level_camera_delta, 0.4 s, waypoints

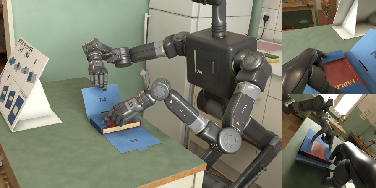R -134 493 1312, 10 95 -30, 29 -32 -90, 17, tips 17 23 107, 17 66 108, 6 43 74, -10 40 66, -22 39 60. L -64 550 1172, -30 82 49, 86 0 51, 70, tips 16 9 123, 15 -108 123, 6 -44 74, -10 -40 66, -22 -39 60. Base. Camera 589, 2 35 94, 100 -5 0

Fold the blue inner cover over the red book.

R532476451519498506501t499496499i501492500m500500500r500500500l500500500 L500503501500500500499t499499500i499496498m500500500r500500500l500500500 B500500500
